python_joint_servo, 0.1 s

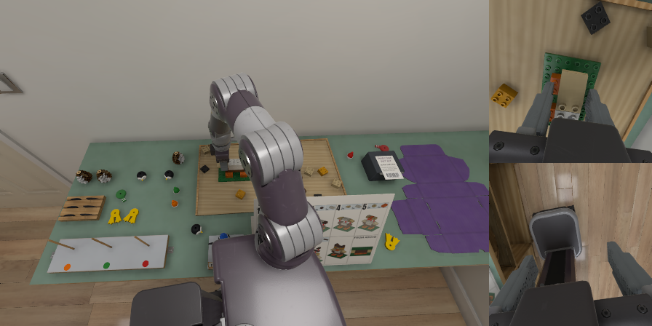R joints -5 -5 41 121 0 24 5, 306 -166 239, 0 0 -100, 0 -100 0, 94. L joints 106 41 38 77 0 24 68, -51 586 89, 0 1 -100, 12 99 1, 44. Torso joints 805. Base. Head 81 57. Camera -49 72 868, 9 54 -84, 99 -16 0
right.servo_j([-0.086, -0.091, 0.709, 2.106, 0.001, 0.419, 0.085])
right.gripper.move(0.094)
left.servo_j([1.844, 0.709, 0.668, 1.341, 0.001, 0.411, 1.181])
left.gripper.move(0.044)
torso.move(0.805)
base.move(0.000, 0.000, 0.000)
head.move(1.411, 0.992)

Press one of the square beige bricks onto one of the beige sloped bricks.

right.servo_j([-0.087, -0.090, 0.710, 2.105, 0.001, 0.418, 0.086])
left.servo_j([1.844, 0.681, 0.661, 1.355, 0.001, 0.433, 1.158])
head.move(1.409, 0.992)
